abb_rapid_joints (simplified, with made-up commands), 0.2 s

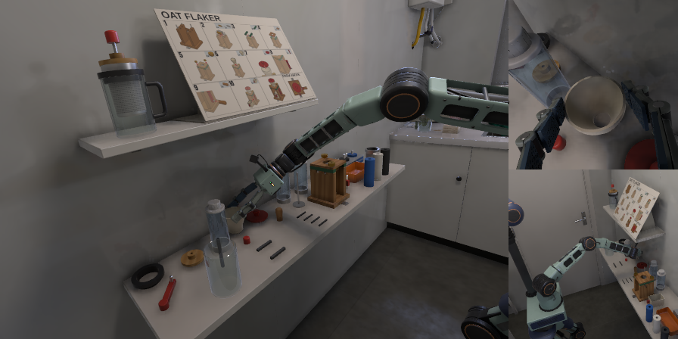R joints -28 69 -28 62 101 50 73, 765 352 79, 41 70 -59, 87 -50 0, 80. Torso joints 355. Base. Camera 136 790 480, 71 -62 -33, -68 -73 -11
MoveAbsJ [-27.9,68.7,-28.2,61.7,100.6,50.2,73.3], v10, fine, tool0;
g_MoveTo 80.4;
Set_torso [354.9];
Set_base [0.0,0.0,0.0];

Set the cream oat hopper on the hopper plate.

MoveAbsJ [-28.1,66.7,-28.3,63.7,100.0,50.6,73.2], v40, fine, tool0;
g_MoveTo 76.1;
Set_base [0.0,0.2,0.0];
